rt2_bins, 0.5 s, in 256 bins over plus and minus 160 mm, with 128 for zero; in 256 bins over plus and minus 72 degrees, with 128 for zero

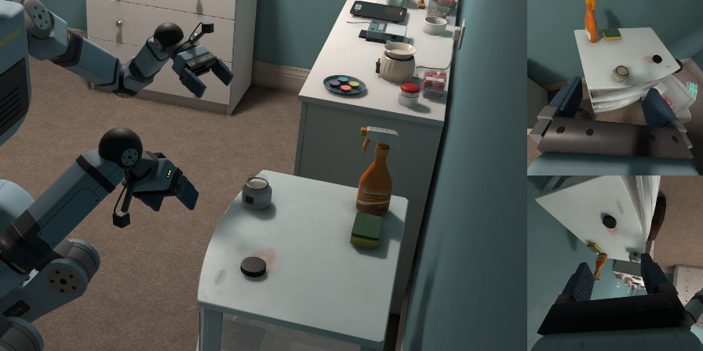R 636 -210 1020, 43 43 -79, -90 19 -39, 74. L 558 296 1033, 83 -37 -42, -40 -92 1, 94. Camera 1047 -1387 1856, -17 83 -53, 97 25 8

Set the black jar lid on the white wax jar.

0 191 194 76 95 152 147 54 171 76 68 129 128 126 0
